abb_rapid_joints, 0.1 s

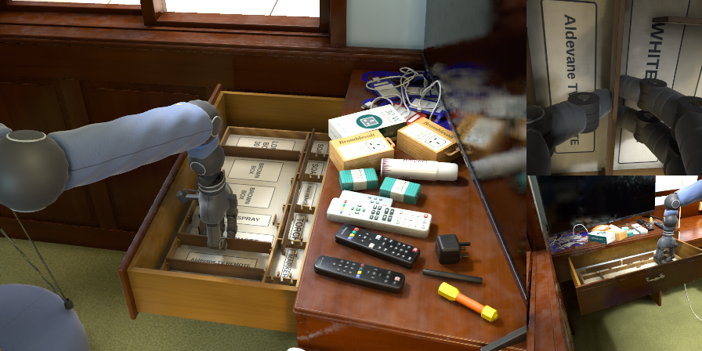R joints 97 44 -115 103 -63 2 77, 763 -250 727, 4 11 -99, 32 94 12, 0, tips 0 -11 175, 15 9 177, -15 9 177. Torso joints 595. Base. Camera 808 -1457 1823, 4 79 -61, 99 -10 -7
MoveAbsJ [97.0,44.0,-114.8,102.8,-62.9,1.7,76.7], vmax, fine, tool0;
g_MoveTo 0.0;
Set_thumb [0.0,-10.9,175.0];
Set_index [15.2,8.5,177.2];
Set_middle [-15.2,8.6,176.9];
Set_torso [595.0];
Set_base [0.0,0.0,0.0];

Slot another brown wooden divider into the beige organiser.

MoveAbsJ [96.9,44.0,-114.9,103.1,-62.8,0.9,76.9], vmax, fine, tool0;
Set_thumb [0.0,23.3,153.0];
Set_index [15.2,-21.2,160.1];
Set_middle [-15.2,-20.2,160.0];
